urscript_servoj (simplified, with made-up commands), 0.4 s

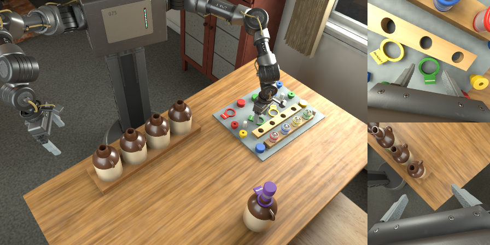R joints 127 39 -132 73 -70 42 -131, 601 -394 389, 6 25 -97, 97 -26 0, 110. L joints 85 46 -123 67 -54 11 -41, 548 499 43, 0 0 -100, 41 -91 0, 68. Torso joints 760. Base. Camera 1371 -266 1234, -60 25 -76, 39 92 0
right: servoj([2.2167, 0.6788, -2.3086, 1.2782, -1.2140, 0.7360, -2.2947])
right: rq_move(0)
left: servoj([1.4875, 0.8073, -2.1546, 1.1654, -0.9489, 0.1863, -0.7111])
left: rq_move(96)
set_torso([0.760])
set_base([0.000, 0.000, 0.0000])

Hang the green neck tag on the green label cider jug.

left: servoj([1.4392, 0.7845, -2.1530, 1.1114, -0.9140, 0.1975, -0.7251])
